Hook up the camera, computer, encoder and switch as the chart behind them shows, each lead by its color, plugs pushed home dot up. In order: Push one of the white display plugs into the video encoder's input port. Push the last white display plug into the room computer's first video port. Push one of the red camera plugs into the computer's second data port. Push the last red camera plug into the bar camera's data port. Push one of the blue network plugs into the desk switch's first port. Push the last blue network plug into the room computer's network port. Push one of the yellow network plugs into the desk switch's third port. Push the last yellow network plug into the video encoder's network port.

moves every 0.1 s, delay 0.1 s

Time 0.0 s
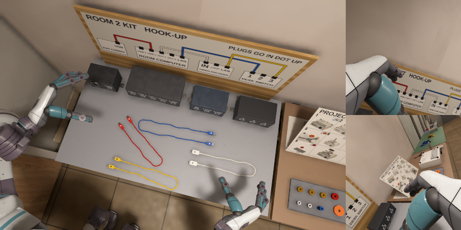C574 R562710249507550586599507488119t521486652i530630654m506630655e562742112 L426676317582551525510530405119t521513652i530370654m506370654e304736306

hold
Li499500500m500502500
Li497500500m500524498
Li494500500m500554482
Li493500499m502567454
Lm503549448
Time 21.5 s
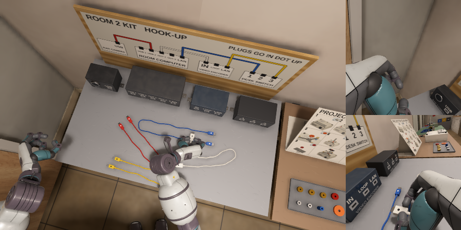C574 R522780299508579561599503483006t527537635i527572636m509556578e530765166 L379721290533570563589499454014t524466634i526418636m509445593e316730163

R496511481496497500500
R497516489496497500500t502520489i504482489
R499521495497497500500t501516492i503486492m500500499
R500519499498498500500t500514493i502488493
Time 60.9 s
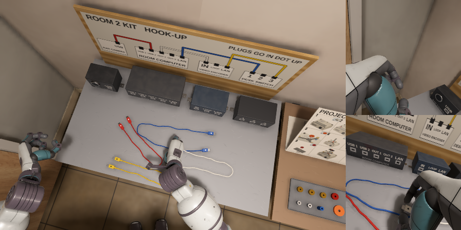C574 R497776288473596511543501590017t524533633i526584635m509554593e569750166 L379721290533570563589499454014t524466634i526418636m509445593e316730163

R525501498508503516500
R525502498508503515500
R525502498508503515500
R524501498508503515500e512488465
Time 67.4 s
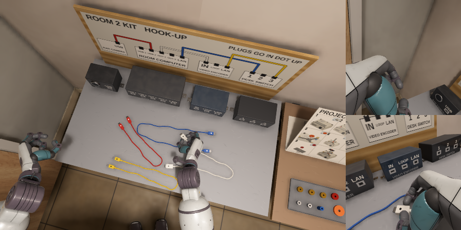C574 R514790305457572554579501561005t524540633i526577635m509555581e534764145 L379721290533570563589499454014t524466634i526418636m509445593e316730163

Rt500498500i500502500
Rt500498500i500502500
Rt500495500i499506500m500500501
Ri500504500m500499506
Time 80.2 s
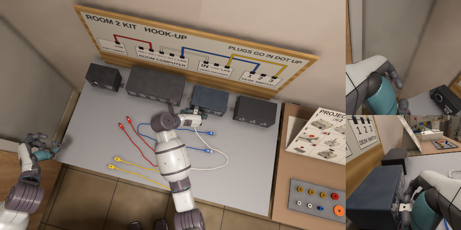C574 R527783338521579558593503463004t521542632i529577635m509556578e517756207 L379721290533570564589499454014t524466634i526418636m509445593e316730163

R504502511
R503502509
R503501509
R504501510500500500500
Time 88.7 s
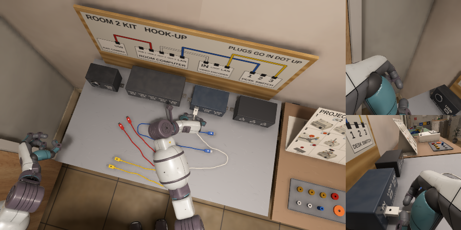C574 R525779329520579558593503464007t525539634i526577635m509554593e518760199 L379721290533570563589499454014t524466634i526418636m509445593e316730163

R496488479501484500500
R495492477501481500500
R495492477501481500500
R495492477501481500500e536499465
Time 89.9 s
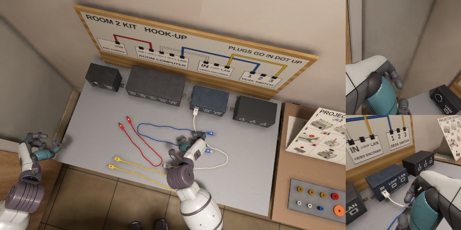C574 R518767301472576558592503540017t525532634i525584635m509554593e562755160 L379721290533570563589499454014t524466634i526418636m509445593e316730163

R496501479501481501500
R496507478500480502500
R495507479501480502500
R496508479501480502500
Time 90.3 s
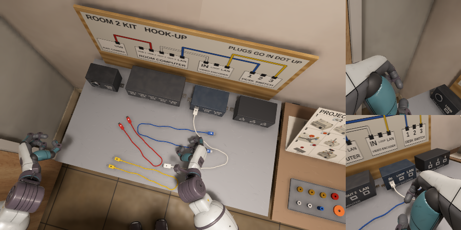C574 R515767292456575549577503564017t525532634i525584635m509554593e579744150 L379721290533570563589499454014t524466634i526418636m509445593e316730163

R496508478500480501500
R496508479500481501500e541457497
R495508479501481502500e539455502
R495508479501480502500e537454505
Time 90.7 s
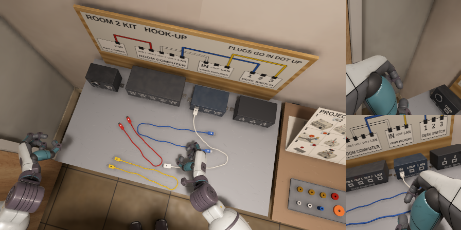C574 R512770281442574534553503585017t525532634i525584635m509554593e599723146 L379721290533570563589499454014t524466634i526418636m509445593e316730163

R496509479500480502500e535453512
R496508480500481502500e532452519
R496509481500482502500e528454523
R498506485500485501500e521461523
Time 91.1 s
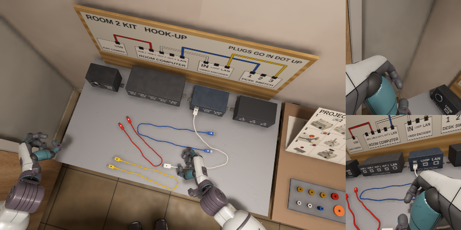C574 R509773272434572520531503595017t525532634i525584635m509554593e610709150 L379721290533570563589499454014t524466634i526418636m509445593e316730163

R499506488499489501500e515471519
R500502494500493501500e508483512
hold
hold
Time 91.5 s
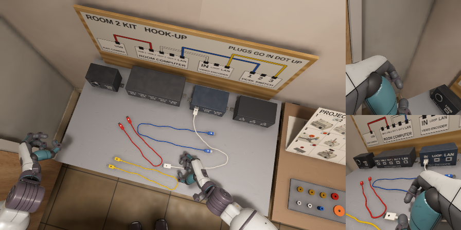C574 R508775267430571508514502599017t525532634i525584635m509554593e616697157 L379721290533570563589499454014t524466634i526418636m509445593e316730163

hold
hold
hold
R494505502500502500500
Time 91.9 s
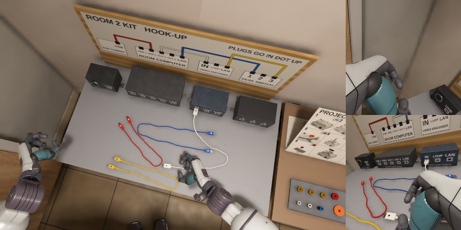C574 R508775267430571508514502599017t525532634i525584635m509554593e616697157 L379721290533570563589499454014t524466634i526418636m509445593e316730163

R488510504501503499500
R481515505501505499500
R477517507502506499500
R478519506502505499500
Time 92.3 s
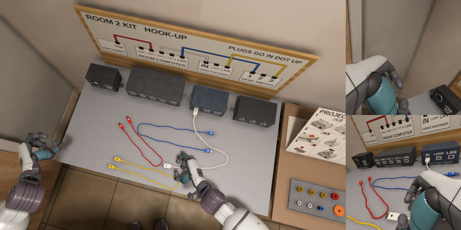C574 R501781269431572513520501598017t525532634i525584635m509554593e607713152 L379721290533570563589499454014t524466634i526418636m509445593e316730163

R482518504501504499500
R489517503501503499500
R493516502
R497513501e493508500
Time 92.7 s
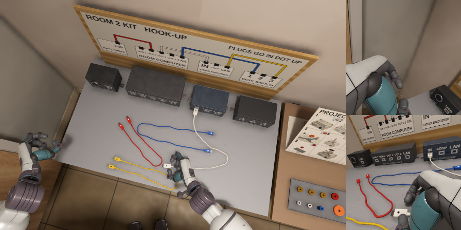C574 R496787271433572517524500597017t525532634i525584635m509554593e600724149 L379721290533570563589499454014t524466634i526418636m509445593e316730163

R498509501
R499505500
Rt499500499
Rt498502500i500498500
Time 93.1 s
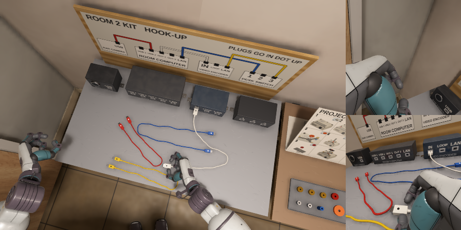C574 R495790271433572517524500597017t525533633i525584635m509554593e598726150 L379721290533570563589499454014t524466634i526418636m509445593e316730163

Rt499505500i501495500
hold
Ri501495500
Ri500495500
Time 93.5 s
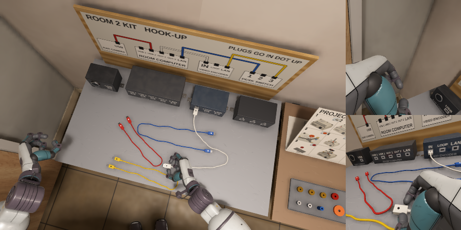C574 R495790271433572516524500597012t526535634i526580635m509554593e598725150 L379721290533570563589499454014t524466634i526418636m509445593e316730163

Ri500495500
Rt498503499i500495500
Rt499499499i501495500
Rt499504498i501496498
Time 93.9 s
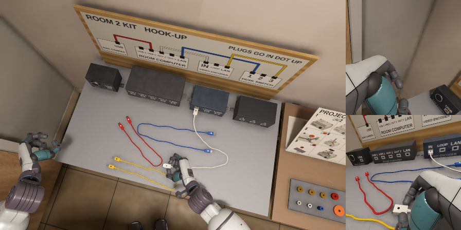C574 R495790271433572516524500597009t526536633i527574636m509554593e598726150 L379721290533570563589499454014t524466634i526418636m509445593e316730163

Rt500514494i502487493m500500497
Rt501524490i504481488m500499496
Rt502525489i505479487
Rt502525488i505478487m500500496
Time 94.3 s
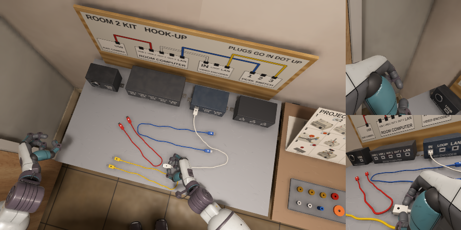C574 R495790271433572517524500597006t526537633i527573635m509554590e598726150 L379721290533570563589499454014t524466634i526418636m509445593e316730163

Rm500500496
Rt501525487i505477486m500500496
Rm500500496
hold
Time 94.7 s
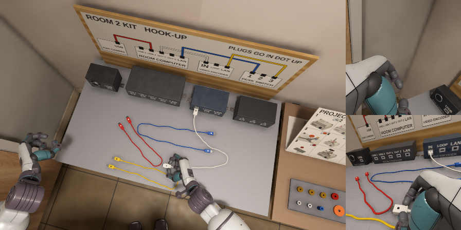C574 R495790271433572517524500597006t526537633i527573635m509554584e597726149 L379721290533570563589499454014t524466634i526418636m509445593e316730163

R500501501t501526487m500500496
R500496501
R500489501m500501497
R499483503500502500500
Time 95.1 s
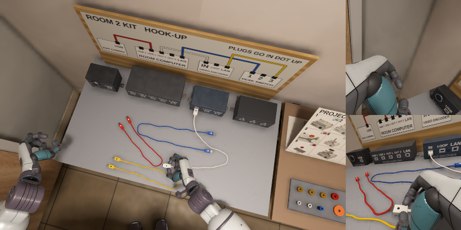C574 R495789271433572517524500597006t525538633i527573636m509554581e598726149 L379721290533570563589499454014t524466634i526418636m509445593e316730163

R497479506500505500500
R494480512500510499500
R492483517500514499500
R491485521500516499500e458540494
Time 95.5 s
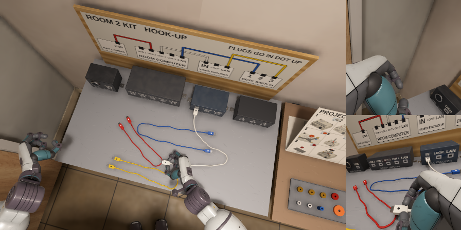C574 R493780276436573525536500593006t525538633i527574636m509555580e590733147 L379721290533570563589499454014t524466634i526418636m509445593e316730163

R490485523500518499500e451542499
R490486525500519498500e445543502
R490487525500519498500e441541506
R490488525500519498500e439537511
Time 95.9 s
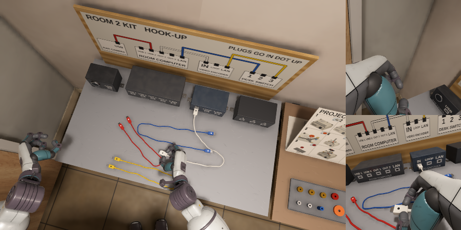C574 R490775285444574538556500583006t525538633i527574636m509555580e575746147 L379721290533570564589499454014t524466634i526418636m509445593e316730163

R489491525500519499500e438533515
R489495525500519499500e437529518
R489499526499519499500e437525521
R488500527499519499500e437520524
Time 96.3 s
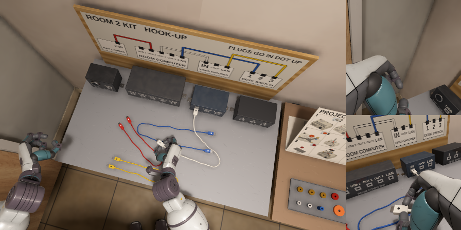C574 R486773295457575550576500565006t525538633i527574636m509555580e550760152 L379721290533570563589499454014t524466634i526418636m509445593e316730163

R487502527500519498500e441515528
R487503527499519498500e452509534
R488504527499519499500e464503541
R488501529500519499500e471499546
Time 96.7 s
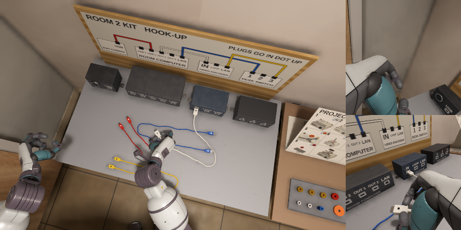C574 R481773307472576558590500543006t525538633i527574636m509555580e527766163 L379721290533570563589499454014t524466634i526418636m509445593e316731163

R488504527499519499500e474496547
R488504527499519499500e474493549
R488502528499519500500e473490549
R489503528498518500500e466489545
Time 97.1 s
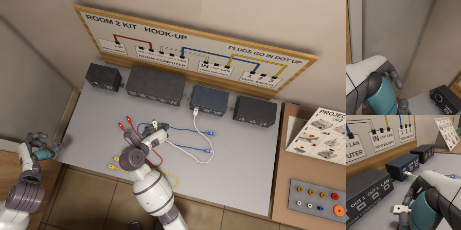C574 R476775320492577563599500513006t524538633i527574636m509555580e513764188 L379721290533570564589499454014t524466634i526418636m509445593e316730163

R489502528498518500500e458488540
R488502528499518500500e456485540
R488502528499518500500e464480543
R490504528499516500500e475477546
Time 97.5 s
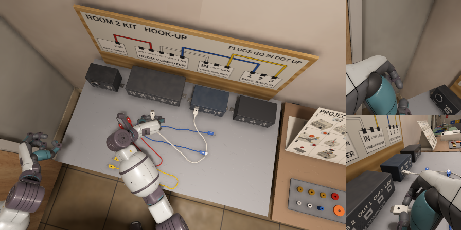C574 R472776330507578562599500490006t524538633i527574636m509555580e500760200 L379721290533570563589499455014t524466634i526418636m509445593e316730163

R492505527499514500500e483475545
R498510525499510500500e493479538
R501511523499505500500e500482530
R503512518e502488519
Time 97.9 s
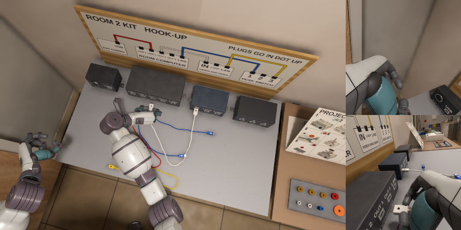C574 R470780342519579558596499471006t524538633i527574636m509555580e492748221 L379721290533570563589499454014t524466634i526418636m509445593e316730163

R503507513e500492511
R502505506500500501500e500497504
hold
hold
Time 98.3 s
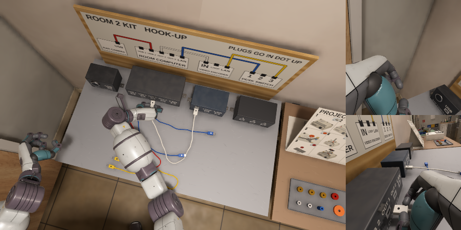C574 R471782346518579558596499471006t524538633i527574636m509555580e492746224 L379721290533570563589499454014t524466634i526418636m509445593e316730163

hold
hold
hold
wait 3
R497501500499503501500
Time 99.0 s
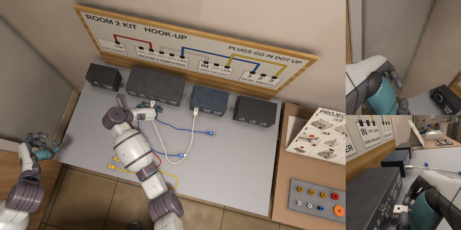C574 R471782346518579558596499471006t524538633i527574636m509555580e492746224 L379721290533570563589499454014t524466634i526418636m509445593e316730163

R494502500498506501500e491491511
R494501502499505501500e496490513
R498501503e503494509
Re503497505
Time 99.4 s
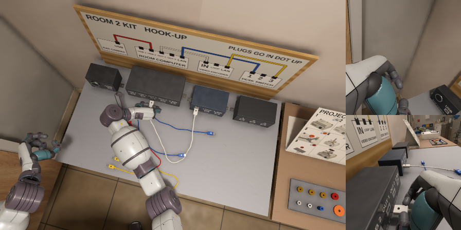C574 R469783346521580556594500465006t524538633i527574636m509555580e490744227 L379721290533570563589499454014t524466634i526418636m509445593e316730163

hold
hold
hold
R500500501499501500500
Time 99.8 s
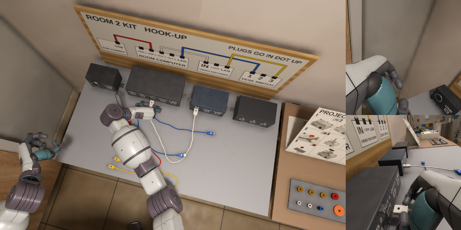C574 R470783346521580556594500465006t524538633i527574636m509555580e491743228 L379721290533570563589499454014t524466634i526418636m509445593e316730163

R500500502
R501500503
R501501503
R501500505
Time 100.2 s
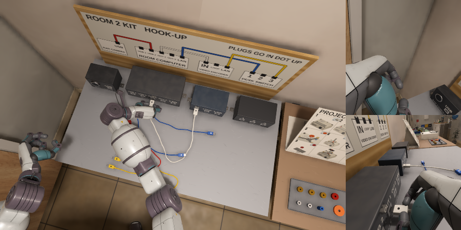C574 R470783347521581555594500465006t524538633i527574636m509555580e490742229 L379721290533570563589499454014t524466634i526418636m509445593e316730163

R501499505
R501500505
Rt505525487i505475484m500501499
hold
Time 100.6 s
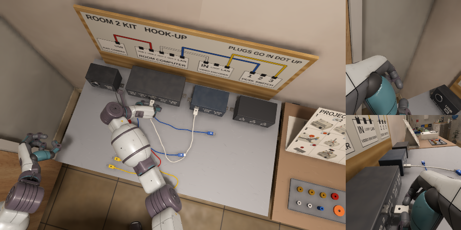C574 R470783347521581555593500465006t523538633i527574636m509555580e490741230 L379721290533570564589499454014t524466634i526418636m509445593e316730163

hold
R501501503
hold
R500501501
